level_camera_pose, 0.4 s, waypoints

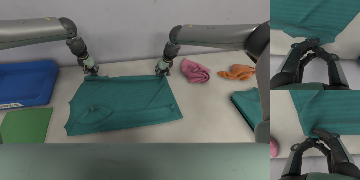R 185 594 509, -2 99 14, -99 -1 -14, 0, tips 0 -1 141, 23 1 144, 0 16 148, -23 -3 142. L -278 552 486, -1 99 14, -99 1 -13, 0, tips 0 1 142, 23 2 142, 0 -13 148, -23 5 141. Base. Head 0 58. Camera 651, 0 85 53, 100 0 0
R546648377498599514401499486000t500500500i500500500m500500500r500500500 L430638372499599514401501487000t500500500i500500500m500500500r500500500 B500500500 E500500

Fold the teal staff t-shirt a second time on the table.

R547647372497599517401499486000t500516491i500495497m500478492r500499500 L432634362498599516401500486000t500485491i500503498m500519493r500501500
